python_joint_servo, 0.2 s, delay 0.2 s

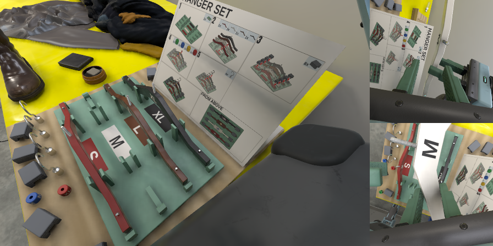R joints 162 21 -85 61 -64 108 13, 562 -130 411, 13 18 -98, 59 -80 -7, 29. L joints 135 22 -57 87 100 -62 -94, 564 -47 427, 28 -86 -42, 7 -41 91, 40. Torso joints 268. Base. Head -34 52. Camera 218 -42 411, 51 -34 -79, -56 -83 0
right.servo_j([2.829, 0.364, -1.491, 1.070, -1.121, 1.884, 0.232])
right.gripper.move(0.029)
left.servo_j([2.365, 0.380, -0.989, 1.514, 1.749, -1.076, -1.649])
left.gripper.move(0.040)
torso.move(0.268)
base.move(0.000, 0.000, 0.000)
head.move(-0.591, 0.909)

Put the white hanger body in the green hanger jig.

right.servo_j([2.830, 0.366, -1.491, 1.071, -1.122, 1.882, 0.232])
right.gripper.move(0.000)
left.servo_j([2.332, 0.334, -0.979, 1.436, 1.743, -1.043, -1.718])
